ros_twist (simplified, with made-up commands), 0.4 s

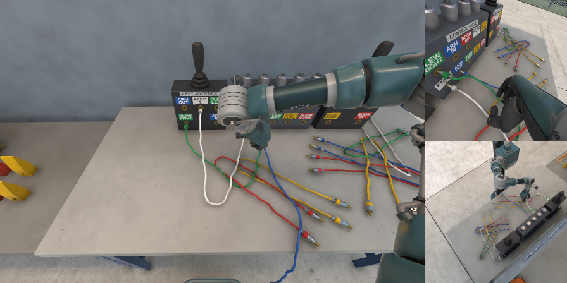R 521 -124 114, 35 14 -92, 2 -99 -14, 12, tips 18 28 106, 17 66 108, 6 43 74, -10 40 66, -22 39 60. Base. Head 0 47. Camera 133 -2 520, 68 0 -73, 0 -100 0

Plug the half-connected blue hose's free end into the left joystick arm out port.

twist: {linear: {x: -0.051, y: -0.172, z: -0.073}, angular: {x: -0.14, y: 0.15, z: 0.03}}
gripper: {position: 0.012}
thumb: {thumb_x: 0.000, thumb_y: 0.000, thumb_z: 0.000}
index: {index_x: 0.000, index_y: 0.000, index_z: 0.000}
middle: {middle_x: 0.000, middle_y: 0.000, middle_z: 0.000}
ring: {ring_x: 0.000, ring_y: 0.000, ring_z: 0.000}
little: {little_x: 0.000, little_y: 0.000, little_z: 0.000}
cmd_vel: {linear: {x: 0.000, y: 0.000}, angular: {z: 0.000}}
head: {pan: 0.00, tilt: 0.00}
